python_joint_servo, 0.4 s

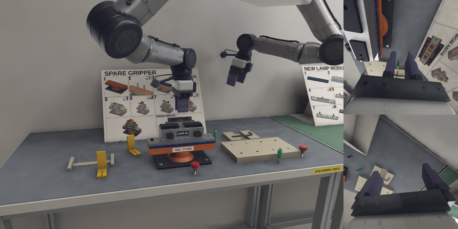R joints -40 0 0 140 -1 -87 0, 189 -233 209, 23 0 -97, 0 -100 0, 94. L joints 38 38 -98 120 34 -80 -42, 245 127 153, 0 0 -100, 74 -68 0, 24. Torso joints 652. Base. Camera -242 880 392, 55 -78 -28, -82 -58 0
right.servo_j([-0.697, -0.008, -0.003, 2.440, -0.012, -1.516, -0.003])
right.gripper.move(0.094)
left.servo_j([0.662, 0.669, -1.704, 2.097, 0.585, -1.392, -0.736])
left.gripper.move(0.024)
torso.move(0.652)
base.move(0.000, 0.000, 0.000)

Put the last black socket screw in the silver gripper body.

right.servo_j([-0.697, -0.009, -0.004, 2.440, -0.011, -1.515, -0.003])
left.servo_j([0.573, 0.410, -1.719, 1.816, 0.520, -1.358, -0.699])
